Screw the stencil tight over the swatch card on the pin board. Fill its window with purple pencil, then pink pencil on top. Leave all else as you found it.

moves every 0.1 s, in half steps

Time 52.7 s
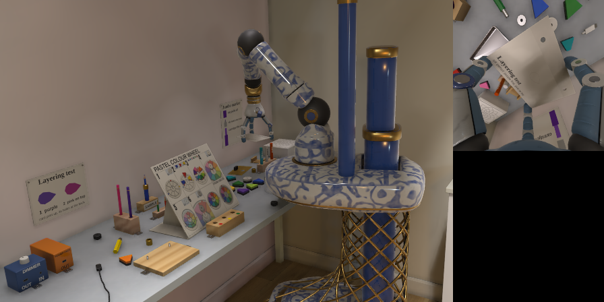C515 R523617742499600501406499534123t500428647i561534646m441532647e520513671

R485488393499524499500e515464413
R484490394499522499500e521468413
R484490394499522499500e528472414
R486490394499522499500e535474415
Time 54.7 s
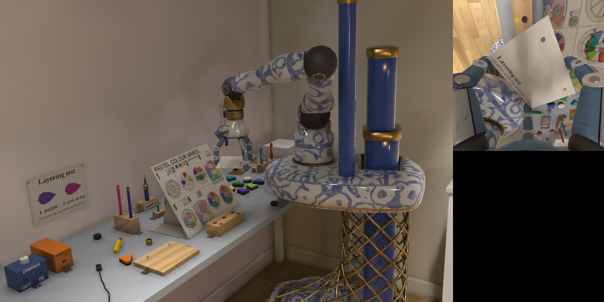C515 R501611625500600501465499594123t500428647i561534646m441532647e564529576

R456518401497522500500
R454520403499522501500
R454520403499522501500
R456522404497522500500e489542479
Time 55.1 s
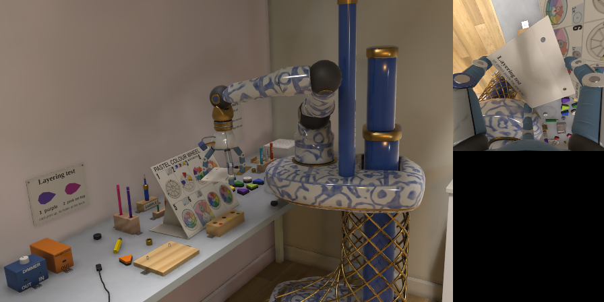C515 R491615603500600501482499598123t500428647i561534646m441532647e565538571

R451524405497524500500e481546479
R449528408499522501500e473542485
R442534416499522501500e464542489
R438540420499522501500e453544492
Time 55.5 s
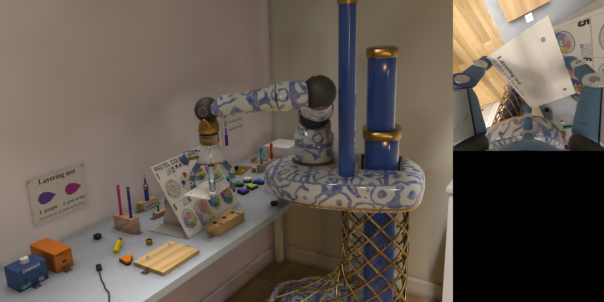C515 R480621583501600501499499600123t500428647i561534646m441532647e559548567

R434544424497520500500e446544496
R438544431496516502500e446544499
R462530459
R485512486499502501500
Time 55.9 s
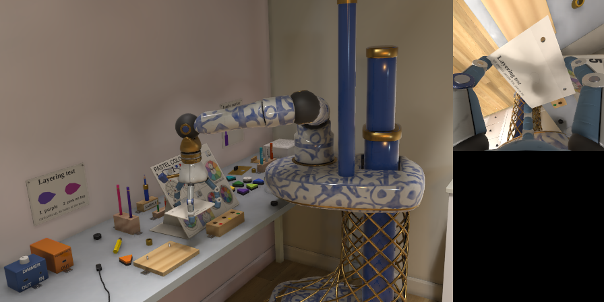C515 R468629569501600501511499599123t500428647i561534646m441532647e549557567

hold
hold
R499500501499500501500
hold
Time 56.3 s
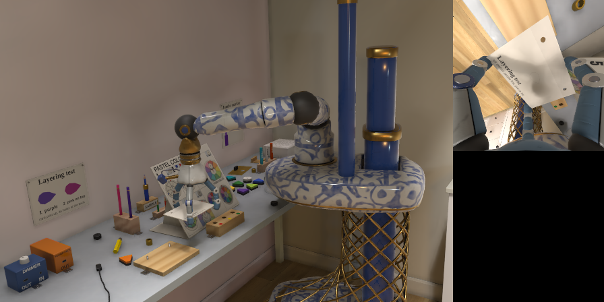C515 R468629569500600500511500599123t500428647i561534646m441532647e549557567

R485510484
R459528453
R444538440
R449538444e444544513
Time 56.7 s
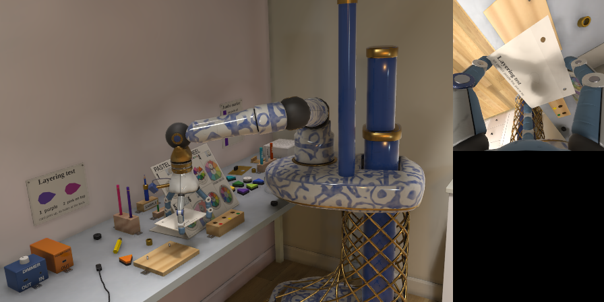C515 R460634561500600501511499599123t500428647i561534646m441532647e541562569

R462530456
R473522470
R484512482
hold
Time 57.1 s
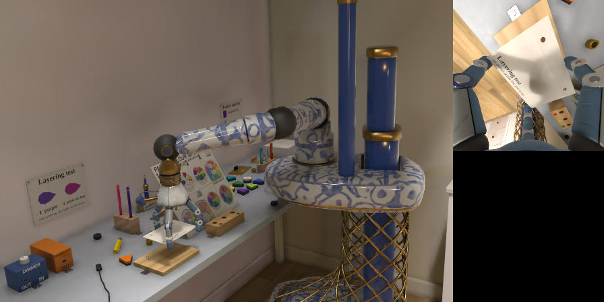C515 R454639554500600501511499599123t500428647i561534646m441532647e533568571

R499500499
hold
hold
hold
R491520497
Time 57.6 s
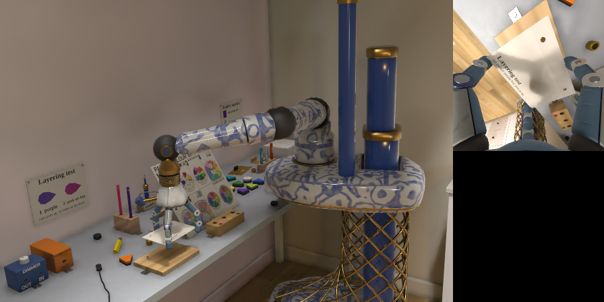C515 R453640553500600500511500599123t500428647i561534646m441532647e533568571

R484540496
R483550498
R487550499
R493542499
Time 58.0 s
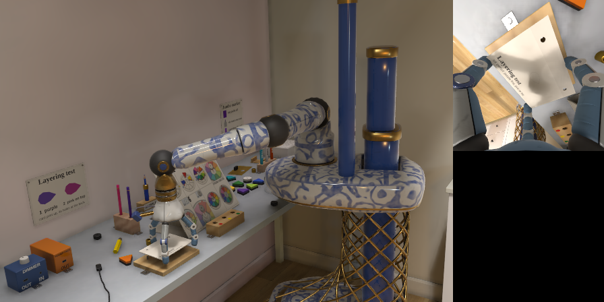C515 R450651553500600500511500599123t500428647i561534646m441532647e528573573

R499530499
R500514500
R500504500
Re500508500
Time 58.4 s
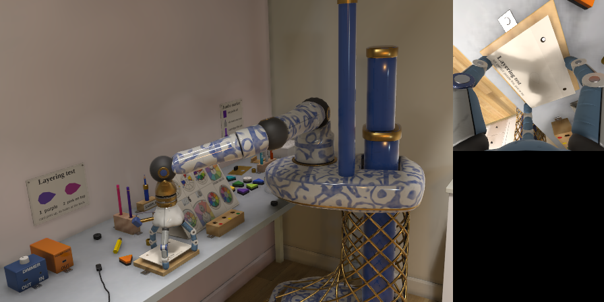C515 R450654553500600500511500599123t500428647i561534646m441532647e527575574

hold
hold
hold
R500502500500502500500
R499506501
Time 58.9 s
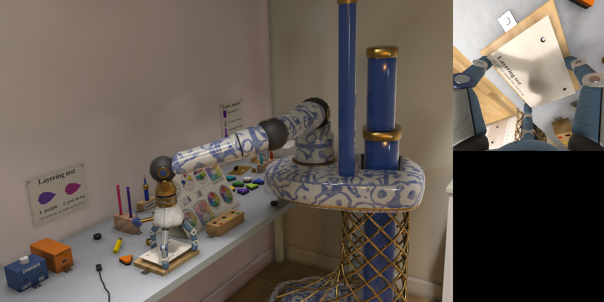C515 R450654553500600500512500599123t500428647i561534646m441532647e527576574

R500500500
hold
hold
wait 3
R499498501
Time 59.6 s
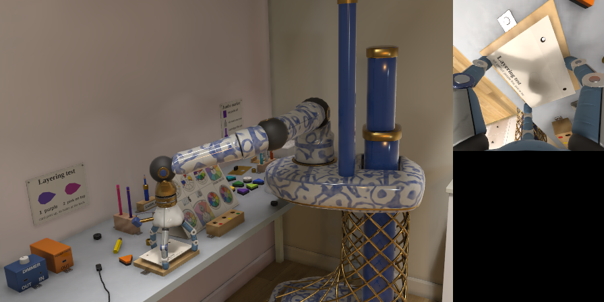C515 R450654553500600500512500599123t500428647i561534646m441532647e527576574

R496498502
hold
hold
hold
R500500500500502500500
